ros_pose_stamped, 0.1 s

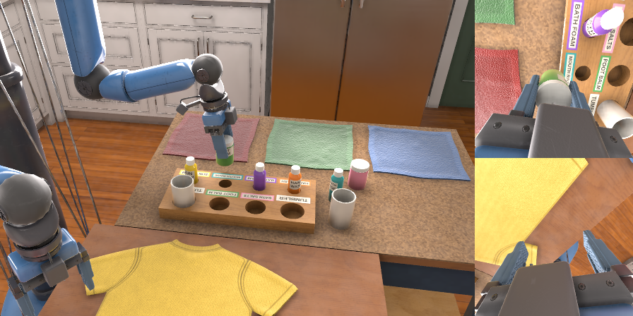R 533 -123 908, 0 0 -100, 0 -100 0, 94. L 364 408 902, 15 10 -98, 54 -84 0, 48. Base. Camera 1111 -221 1541, -61 55 -57, 67 74 -1
right_pose: {position: {x: 0.5330, y: -0.1231, z: 0.9078}, orientation: {x: 1.000, y: 0.000, z: 0.000, w: 0.000}}
right_gripper: {position: 0.0940}
left_pose: {position: {x: 0.3635, y: 0.4080, z: 0.9025}, orientation: {x: -0.956, y: -0.281, z: -0.086, w: 0.027}}
left_gripper: {position: 0.0477}
base: {forward: 0.0000, left: 0.0000, turn_left: 0.000}

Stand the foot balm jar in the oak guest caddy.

right_pose: {position: {x: 0.5332, y: -0.1232, z: 0.9077}, orientation: {x: 1.000, y: 0.000, z: 0.000, w: 0.000}}
left_pose: {position: {x: 0.3950, y: 0.3752, z: 0.9026}, orientation: {x: -0.960, y: -0.266, z: -0.082, w: 0.024}}
left_gripper: {position: 0.0449}
base: {forward: 0.0001, left: 0.0001, turn_left: -0.001}
